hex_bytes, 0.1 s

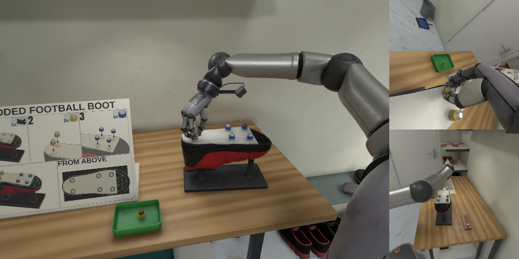R 3 324 590, 1 100 1, -79 1 -61, 9, tips 12 29 104, 20 49 105, 6 53 105, -8 37 47. Base. Camera 510, 0 47 89, 100 0 0

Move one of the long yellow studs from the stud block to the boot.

8018058007FE802A66FFF800800800800800800800800800800800800800800800
